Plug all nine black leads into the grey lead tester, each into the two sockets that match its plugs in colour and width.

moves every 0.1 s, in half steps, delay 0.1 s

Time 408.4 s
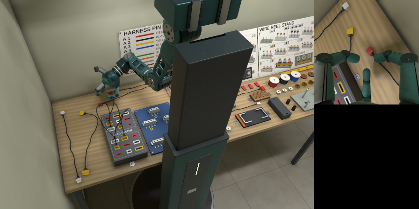C548 R427771505453586480562548562035t500474637i523513637m478513636e501712474

R506522501484520489500
R504512501493510495500
R502504500
hold
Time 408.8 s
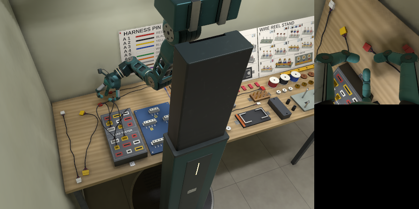C548 R429776505457587475575550543035t500474637i523513637m478513636e501712475

hold
R475522493
R454544487
R454544487
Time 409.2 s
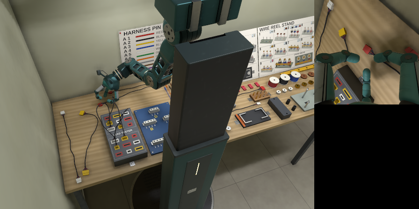C548 R426780504457587475575550543035t500474637i523513637m478513636e499711476

R467536492502500500500
R484524497
R496512499
R500506500
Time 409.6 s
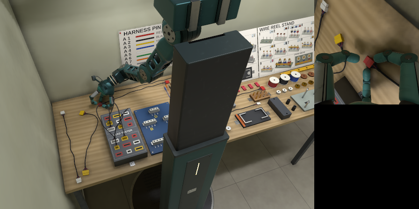C548 R420787502457587475575549543035t500474637i523513637m478513636e492707482

R500504500
hold
hold
Rt500503500i498499500m502499500
Rt500508500i493496500m507496500
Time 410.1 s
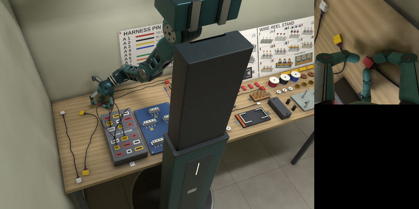C548 R420787503457587476575550543035t500474637i522513636m478513636e491706483

Rt500512500i490494501m510494501
R500502498t500505500i495497500m505497500
Rt500499497i496498496m504498496
R500504498t500502495i490494490m510494490
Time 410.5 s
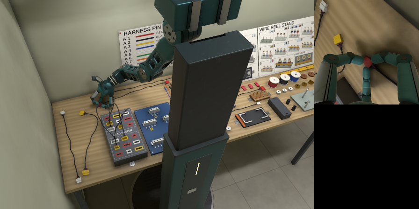C548 R420787503457587476575550543021t500484637i518510638m482510638e491706483

Rt500508492i483490485m517490485
Rt500509494i482490486m518490486
Rt500505497
Rt500501501
